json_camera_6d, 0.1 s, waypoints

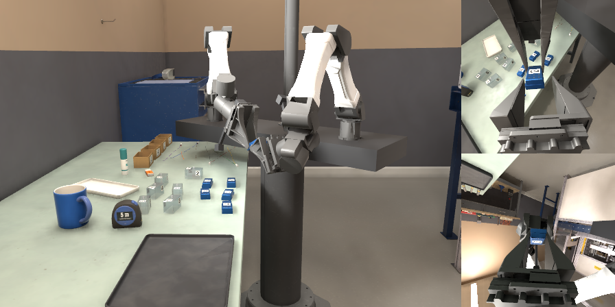R 59 -23 1175, 52 54 -66, 81 -6 58, 29. L 84 -18 1148, -52 33 79, 82 -7 57, 54. Camera 428, -2 -97 -24
{"right": {"position": [0.059, -0.023, 1.175], "rotation": [-0.276, 0.840, 0.468, 0.811, -0.058, 0.582], "gripper": 0.029}, "left": {"position": [0.084, -0.018, 1.148], "rotation": [-0.240, -0.941, 0.237, 0.822, -0.067, 0.566], "gripper": 0.054}}

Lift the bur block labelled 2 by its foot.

{"right": {"position": [0.059, -0.023, 1.175], "rotation": [-0.276, 0.839, 0.469, 0.811, -0.059, 0.582], "gripper": 0.019}, "left": {"position": [0.084, -0.018, 1.147], "rotation": [-0.238, -0.941, 0.240, 0.821, -0.063, 0.567], "gripper": 0.054}}
